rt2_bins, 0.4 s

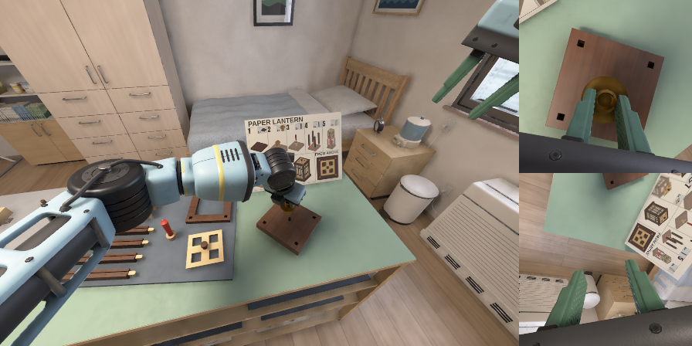R 441 -326 494, 33 -1 -94, 66 71 23, 44. L 545 -102 134, 29 -25 -93, -59 -81 3, 23. Base. Camera 147 -2 607, 75 -2 -66, -2 -100 0

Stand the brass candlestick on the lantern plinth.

0 128 128 128 128 128 128 153 126 116 118 127 125 120 255 128 128 128
